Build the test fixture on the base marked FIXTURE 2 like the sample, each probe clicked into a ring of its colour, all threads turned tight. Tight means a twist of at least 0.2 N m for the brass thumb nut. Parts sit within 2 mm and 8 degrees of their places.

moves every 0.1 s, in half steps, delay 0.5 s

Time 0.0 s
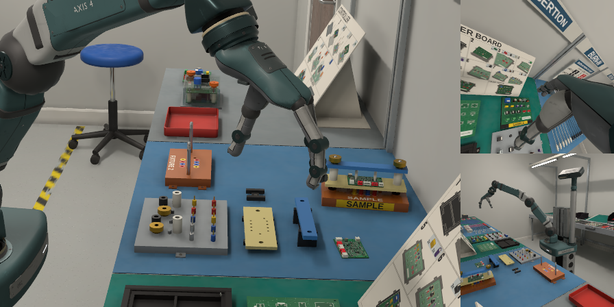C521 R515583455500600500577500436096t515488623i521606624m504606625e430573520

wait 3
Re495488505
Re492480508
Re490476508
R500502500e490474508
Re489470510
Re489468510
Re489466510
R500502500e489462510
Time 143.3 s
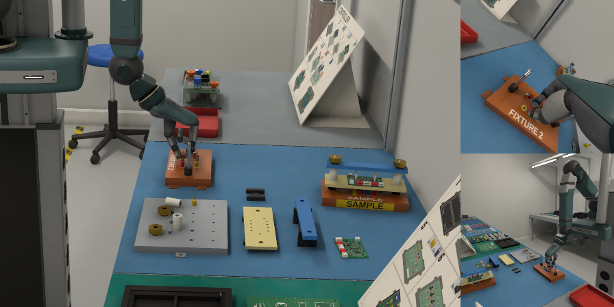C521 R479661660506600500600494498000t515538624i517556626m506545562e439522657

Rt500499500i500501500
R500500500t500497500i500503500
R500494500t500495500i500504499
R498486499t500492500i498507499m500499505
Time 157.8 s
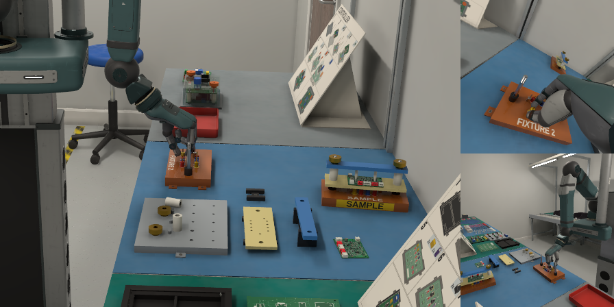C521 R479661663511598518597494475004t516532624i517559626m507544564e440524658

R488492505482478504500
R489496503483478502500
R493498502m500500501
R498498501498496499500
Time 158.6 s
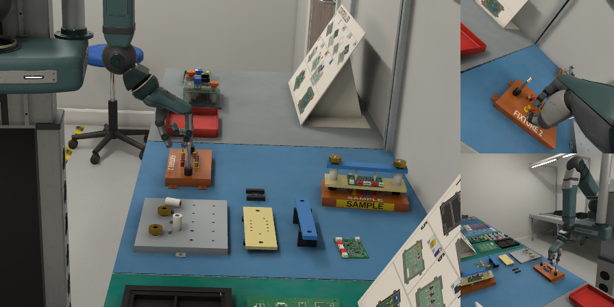C521 R475655664506600500600494501008t515530624i515564626m506543574e435517659

R497508503
R499506502500500500500
R501504498
R501504496
hold
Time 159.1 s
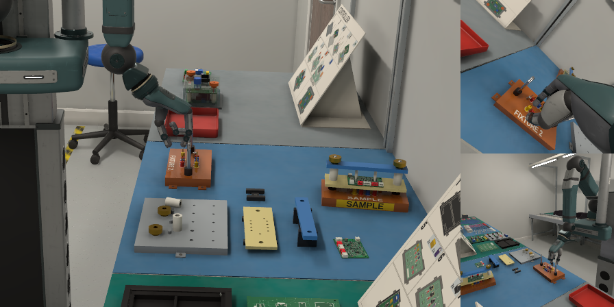C521 R475656664506600500600494502008t515530624i515564626m506543574e435517659

hold
hold
R499508498
R499512498
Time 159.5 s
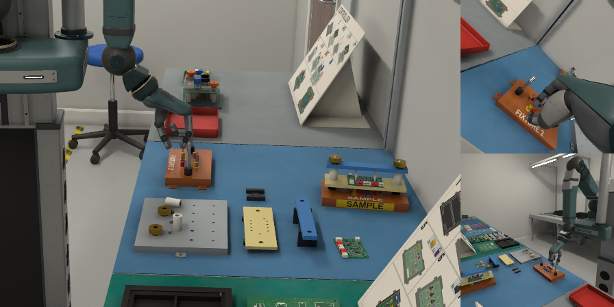C521 R475656664506600500600494502008t515530624i515563625m506543574e435518660

R498516499i499502500
R500518500i499504501
R498518499
Ri499506502
Ri499507502
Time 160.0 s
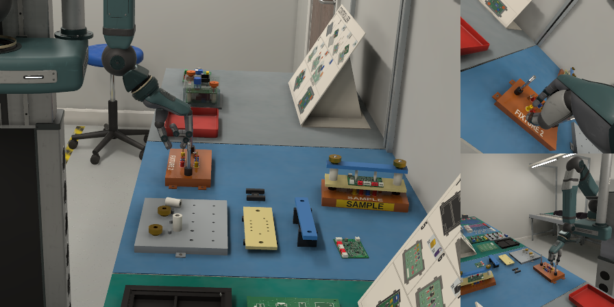C521 R475657664507600500600493502007t515530624i516561625m506543574e436518659

hold
Ri498508503
R501518498501502504500i498509503
hold
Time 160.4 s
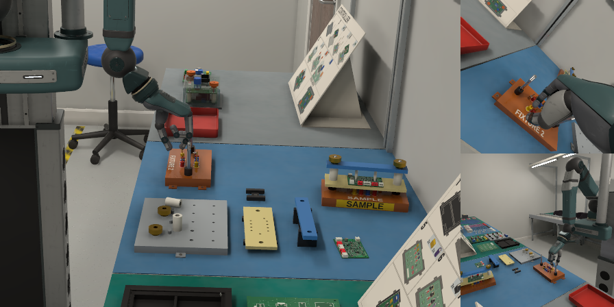C521 R475657664507600500600493502006t515530624i516560624m506543574e437519659

hold
Ri499507501
hold
R498504499
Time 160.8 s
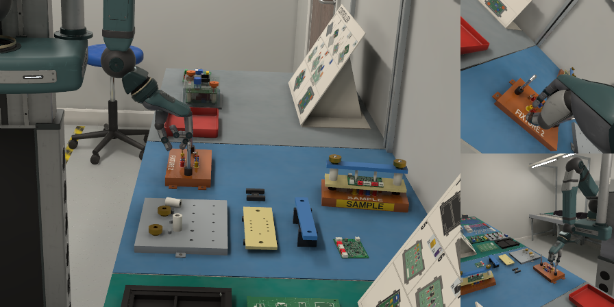C521 R475658664507600500600493501008t515530624i515563625m506543574e437520659

R498496499
R500488500
R500482500i500499500
R498480499i500495499
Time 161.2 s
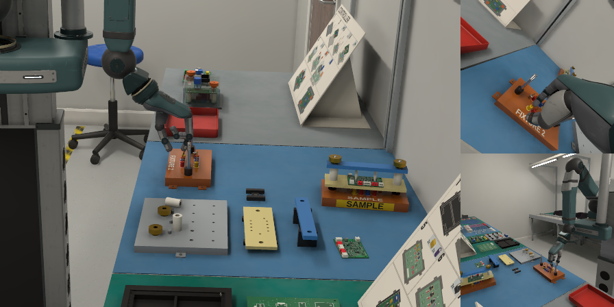C521 R475658664507600500600493501008t515530624i515564625m506543574e437520659

R500480500i501495499
hold
hold
hold
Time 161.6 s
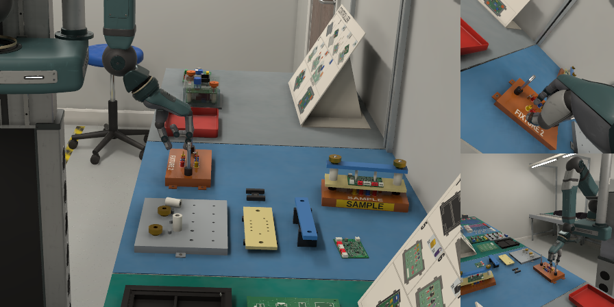C521 R475656664506600500600494501011t515530624i515569626m506543574e435517659

R499476498t500493500i499506500
R498452491t500489500i499510500
R500448463496506501500i500509500
R504456431495512503500
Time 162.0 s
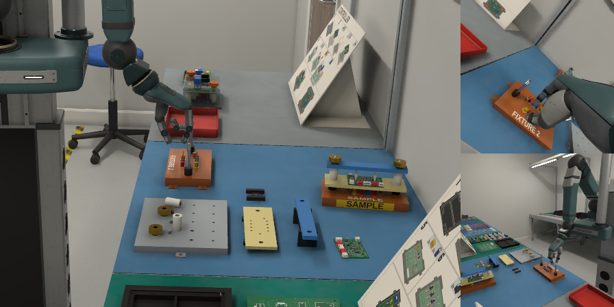C521 R475653664506600500600494501008t515530624i516564626m506543574e432515659

R507472411493514504500
R505486404493514504500
R504498400492516506500
R505506396492516506500
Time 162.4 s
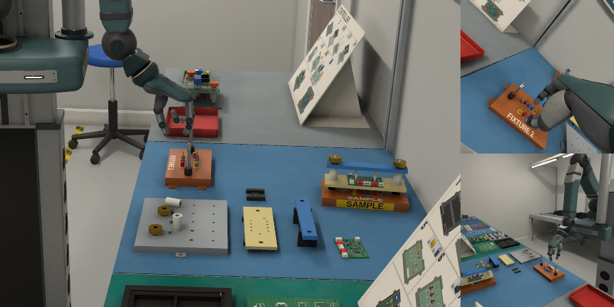C521 R475647662506600499600494500019t515522624i515571626m506543574e427510659

R505514396492514506500
R504520398493512504500
R504526400493512504500
R503534402492512506500
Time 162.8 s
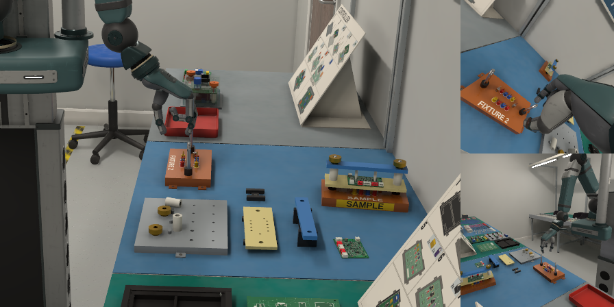C521 R476641643502600494599497490024t515519624i515574626m506543574e420505651

R503544410494510507500
R502550422495508505500
R499546448
R498536475
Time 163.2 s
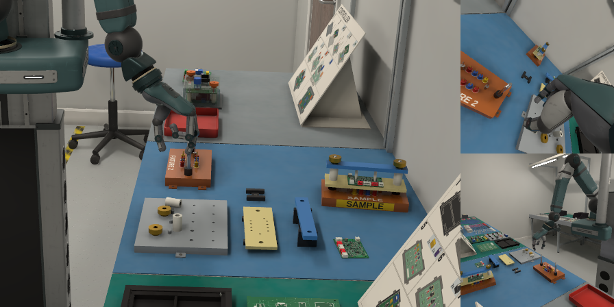C521 R477645620497599489598501478024t515519624i515574626m506543574e422509639

R499520489498500499500
hold
hold
hold
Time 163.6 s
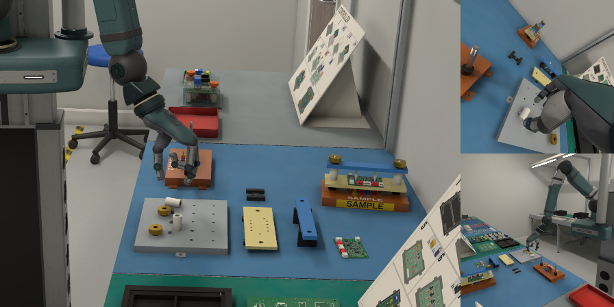C521 R478655604492599486596504473024t515519624i515574626m506543574e428518629

R500508500502504499500
R499518502505508497500
R499520502504508499500
R500518500504504499500
R500518500
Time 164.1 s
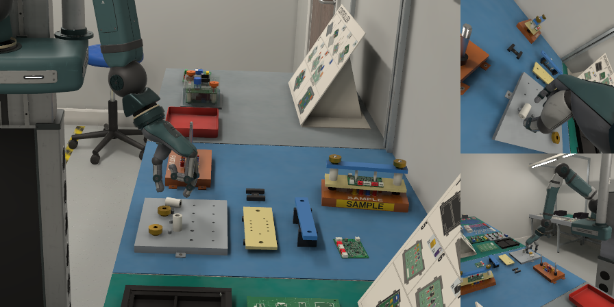C521 R478658603492599485596504473024t515519624i515574626m506543574e430520628

R500516500
R498510499500500500500
hold
hold
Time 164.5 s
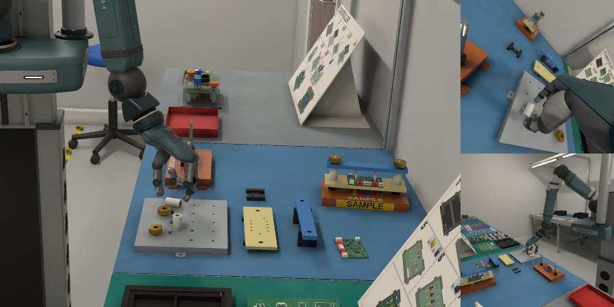C521 R478661603492599489595504468024t515519624i515574626m506543574e432523626

hold
Rt500505500i499495500
R500500500
Ri500494500
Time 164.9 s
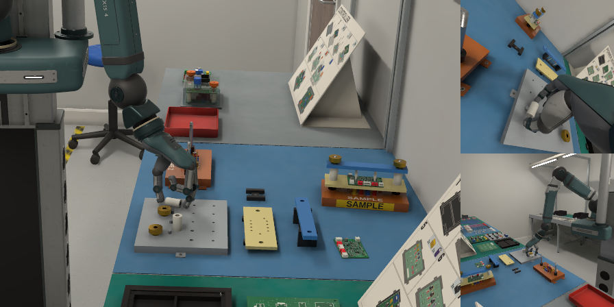C521 R478664603493599489595503468024t515519624i516574625m506543574e433525626

Rt500504500i500494500
Ri500494500
Rt500503500i500494499
Rt500499500i500497499
Rt500504499i501494498m500500499
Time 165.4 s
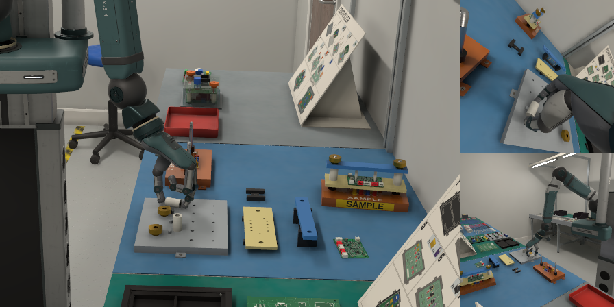C521 R478664603493599489595503468020t515522624i515571626m506543574e433525626

Rt501508498i502492498m500500497
hold
R500496500i501494499m500500497
R500488500m500500497
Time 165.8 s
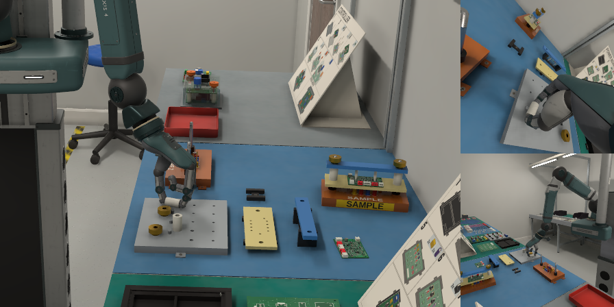C521 R478664603493599489595503468015t515525624i515566626m506543574e433525626

R500482500m500500497
R498482499i500493498m500500497
R498486499
Rm500500497
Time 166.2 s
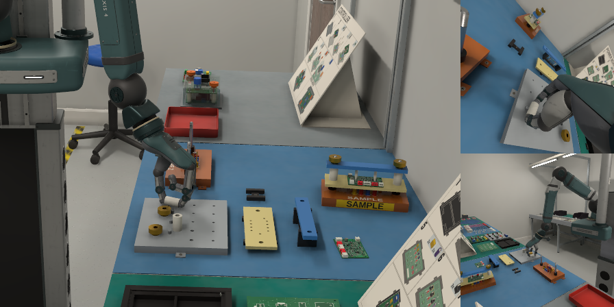C521 R478664603493599489595504468013t515526624i516564625m506543572e433525626

hold
Rm500500497
hold
R502500501498496499500
